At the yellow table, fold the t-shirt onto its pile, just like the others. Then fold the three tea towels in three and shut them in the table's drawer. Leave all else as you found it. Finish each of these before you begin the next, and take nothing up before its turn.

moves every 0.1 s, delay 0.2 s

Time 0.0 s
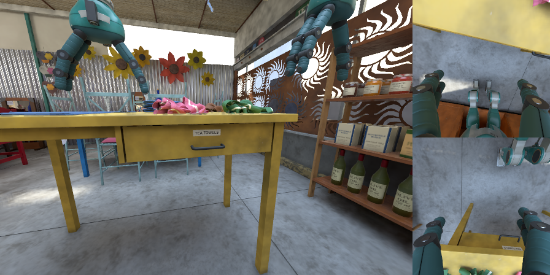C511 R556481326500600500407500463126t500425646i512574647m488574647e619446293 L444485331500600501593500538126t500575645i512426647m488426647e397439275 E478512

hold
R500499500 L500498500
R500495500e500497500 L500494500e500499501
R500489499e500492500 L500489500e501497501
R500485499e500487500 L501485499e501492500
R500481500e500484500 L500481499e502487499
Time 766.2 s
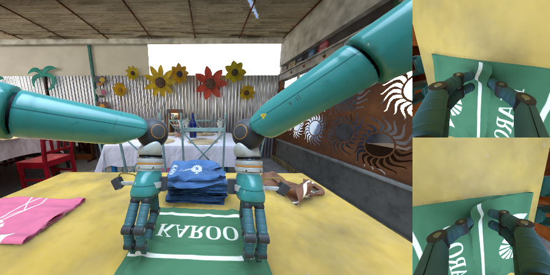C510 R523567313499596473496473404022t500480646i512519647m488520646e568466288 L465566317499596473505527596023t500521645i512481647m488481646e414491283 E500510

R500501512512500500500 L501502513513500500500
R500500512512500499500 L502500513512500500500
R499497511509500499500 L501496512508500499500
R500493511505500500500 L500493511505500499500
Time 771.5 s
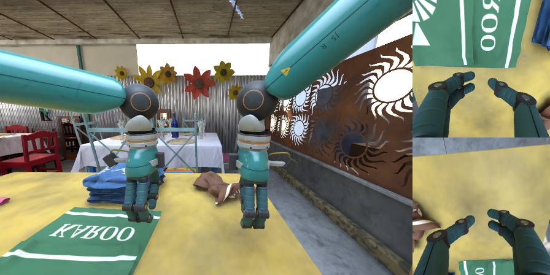C510 R523552317499600500495500400023t500479646i512520647m488520646e571447283 L466552322501600500504500600024t500521645i512480647m488481646e405481280 E500510

R508486500501500510500 L513494507501493497500
R510482500501500512500 L516492508502491496500
R511479499500500514500 L518491510503490495500
R511477499501500516500 L519492511503489494500
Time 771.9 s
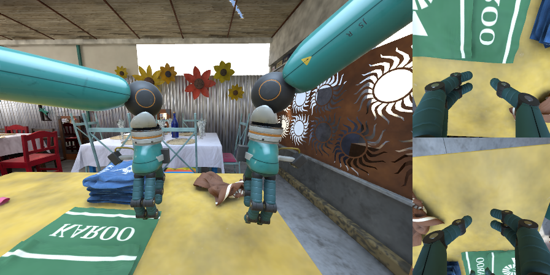C510 R525547317487599501495500400033t500474646i512525647m488525646e583446280 L470549324504600502496498600032t500525645i512476647m488477646e408481282 E500510

R511478499501501516500 L519494511502489494500
R512478499501501516500 L519495511502489494500
R511478500501500516500 L519495511503489495500
R511478499501500516500 L518496511503489495500
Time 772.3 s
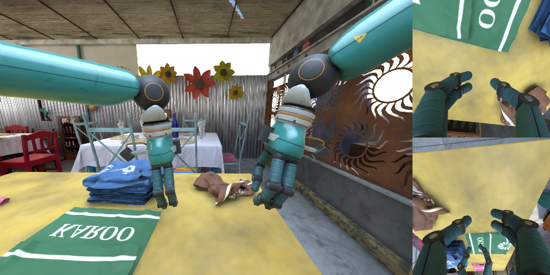C510 R530537316462592503494501400033t500474646i512525647m488525646e601448271 L480546330513599507478496597032t500525645i512476647m488476646e411482283 E500510

R511478499501500516500 L518497511503489494500
R511479499501500516500 L517499511503489494500
R510480498500500516500 L517500511503489494500
R509479498500500517500 L517501512502489494500
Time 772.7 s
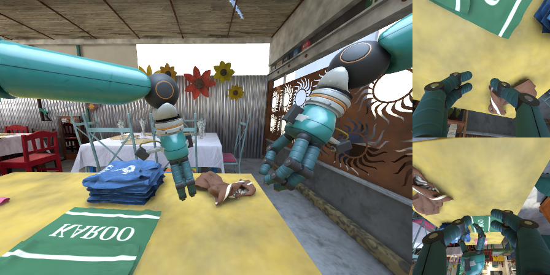C510 R534527316441581504494501400034t500474646i512525647m488525646e615453262 L488545335519597514461494592032t500525645i512476647m488476646e415483284 E500510

R509480498501500516500 L517501512502490495500
R510480498501500516500 L516503512503490495500
R509480498501500516500 L516504512503489494500e510503502
R508481498501500516500 L516506512503489494500
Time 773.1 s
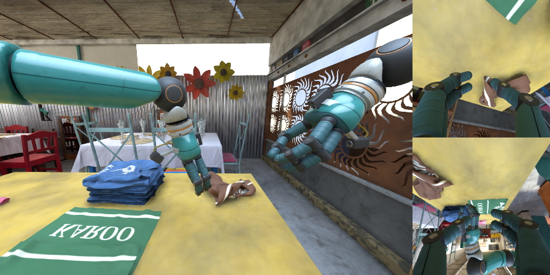C510 R537519315425566505494500400034t500474646i512525647m488525646e623459254 L495545340524595520448495586032t500525645i512476647m488476646e420485285 E500510

R508481498501500516500 L516507512503489495500
R509482498501500516500 L515510511502489495500
R508481497501500516500 L515509512503489494500
R506484498501500514500 L512508511503491495500
